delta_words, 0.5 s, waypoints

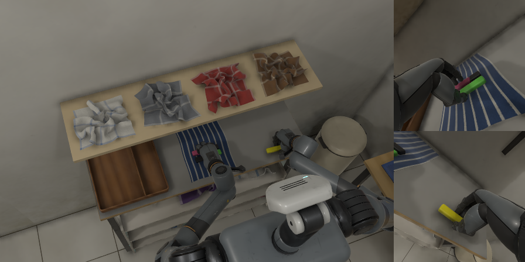R 387 1474 736, 0 100 -1, -31 0 95, 19, tips 17 29 123, 25 64 125, 6 64 124, -14 62 121. L 85 1464 690, -13 94 31, 35 33 -87, 31, tips 17 -23 123, 26 -71 125, 6 -71 124, -15 -71 121. Base. Camera 1501, 2 88 48, 100 -3 0

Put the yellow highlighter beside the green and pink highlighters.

R left 29 up 22 away 4 close 14t500509498i500495499m500499500r500498499 L left 37 up 32 near 32 tipaway 1 cw 11 open 7t500503500i500497500m500496500r500496500 B500500500
